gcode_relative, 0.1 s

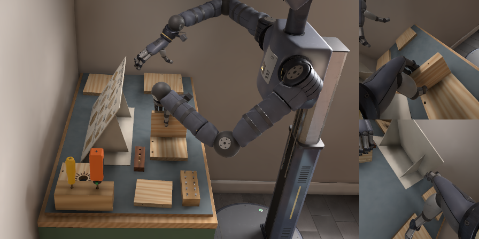R 540 -300 208, 0 0 -100, 91 42 0, 96, tips 15 -36 106, 21 129 107, 4 130 108, -12 131 105, -30 124 85. L 497 -11 116, -4 -1 -100, 15 99 -1, 39, tips 16 -19 124, 21 -73 126, 6 -72 125, -12 -71 121, -28 -71 110. Base. Camera 641 1447 1093, -11 -83 -55, -99 8 8

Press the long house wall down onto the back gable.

T2 G91 G1 X0.2 Y-0.2 Z12.0 A0.0 B0.0 C0.0 S42.5
T2 M100 (middle) -1.2 -0.4 -0.3
T2 M100 (little) 0.9 -1.3 -0.2
